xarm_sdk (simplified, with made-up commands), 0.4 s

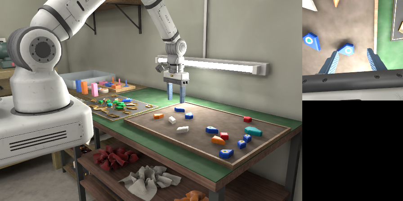R 615 92 65, 0 0 -100, -10 100 0, 64. Base. Camera -53 -733 355, 53 81 -27, 83 -55 -3
arm.set_servo_cartesian([614.7, 92.0, 64.6, 179.8, 0.1, -174.4])
arm.set_gripper_position(497)
base.move(0.0, 0.0, 0.0)

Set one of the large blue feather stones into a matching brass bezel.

arm.set_servo_cartesian([622.2, 71.4, 54.2, 179.8, 0.1, -171.2])
base.move(0.1, 0.0, 0.0)
